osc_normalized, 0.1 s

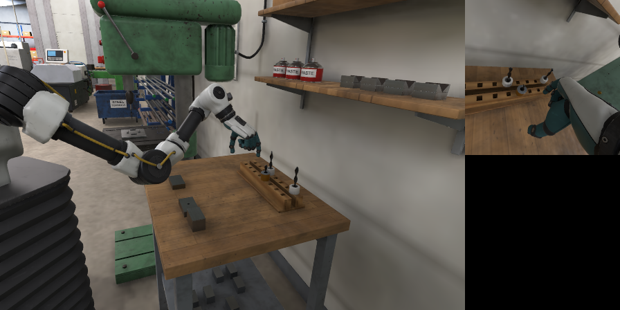R 521 -519 175, 15 1 -99, 9 -100 0, 54, tips 17 0 124, 15 94 125, 6 44 74, -10 40 66, -22 39 59. Camera -329 -813 489, 87 35 -34, 38 -92 3

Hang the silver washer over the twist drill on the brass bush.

[-0.043, 0.040, 0.029, 0.000, 0.000, 0.000, -0.14, -0.014, -0.005, 0.003, 0.000, 0.000, 0.000, 0.000, 0.000, 0.000, 0.000, 0.000, 0.000, 0.000, 0.000, 0.000]
